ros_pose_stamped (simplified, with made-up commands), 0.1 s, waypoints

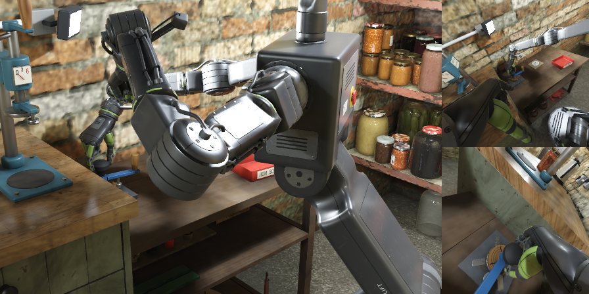R 629 -80 109, 0 0 -100, 28 96 0, 31, tips 16 16 124, 15 78 126, 6 45 63, -10 42 56, -22 42 51. L 289 227 410, -20 -26 -95, -77 64 -1, 72, tips 15 12 123, 15 -106 124, 6 -44 74, -10 -40 66, -21 -39 60. Base. Camera -222 1167 750, 33 -87 -37, -93 -36 1
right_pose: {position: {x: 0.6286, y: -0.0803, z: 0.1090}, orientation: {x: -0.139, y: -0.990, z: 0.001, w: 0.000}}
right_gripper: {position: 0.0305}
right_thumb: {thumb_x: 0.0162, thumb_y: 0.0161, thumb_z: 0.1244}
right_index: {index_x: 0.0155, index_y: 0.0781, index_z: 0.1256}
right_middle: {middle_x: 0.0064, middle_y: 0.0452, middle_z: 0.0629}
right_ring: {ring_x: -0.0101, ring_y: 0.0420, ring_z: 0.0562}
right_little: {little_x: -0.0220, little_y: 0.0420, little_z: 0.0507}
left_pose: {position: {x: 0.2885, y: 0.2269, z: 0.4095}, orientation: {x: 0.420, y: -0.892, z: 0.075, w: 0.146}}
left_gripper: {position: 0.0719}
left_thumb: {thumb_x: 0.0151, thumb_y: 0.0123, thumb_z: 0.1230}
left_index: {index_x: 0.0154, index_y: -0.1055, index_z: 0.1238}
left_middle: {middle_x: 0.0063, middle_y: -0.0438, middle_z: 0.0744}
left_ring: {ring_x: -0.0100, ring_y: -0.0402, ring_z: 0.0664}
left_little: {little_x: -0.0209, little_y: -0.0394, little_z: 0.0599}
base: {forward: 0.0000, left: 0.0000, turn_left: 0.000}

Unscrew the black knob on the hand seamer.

right_pose: {position: {x: 0.6298, y: -0.0812, z: 0.1088}, orientation: {x: -0.140, y: -0.990, z: 0.001, w: 0.000}}
right_gripper: {position: 0.0344}
right_thumb: {thumb_x: 0.0163, thumb_y: 0.0121, thumb_z: 0.1244}
right_index: {index_x: 0.0154, index_y: 0.0817, index_z: 0.1256}
right_middle: {middle_x: 0.0064, middle_y: 0.0445, middle_z: 0.0626}
right_ring: {ring_x: -0.0096, ring_y: 0.0408, ring_z: 0.0575}
right_little: {little_x: -0.0220, little_y: 0.0409, little_z: 0.0518}
left_pose: {position: {x: 0.2889, y: 0.2273, z: 0.4093}, orientation: {x: 0.420, y: -0.892, z: 0.075, w: 0.146}}
left_gripper: {position: 0.0713}
left_thumb: {thumb_x: 0.0150, thumb_y: 0.0119, thumb_z: 0.1231}
left_index: {index_x: 0.0157, index_y: -0.1056, index_z: 0.1242}
left_middle: {middle_x: 0.0063, middle_y: -0.0436, middle_z: 0.0751}
left_ring: {ring_x: -0.0101, ring_y: -0.0402, ring_z: 0.0663}
left_little: {little_x: -0.0206, little_y: -0.0395, little_z: 0.0599}
base: {forward: 0.0003, left: 0.0000, turn_left: 0.000}
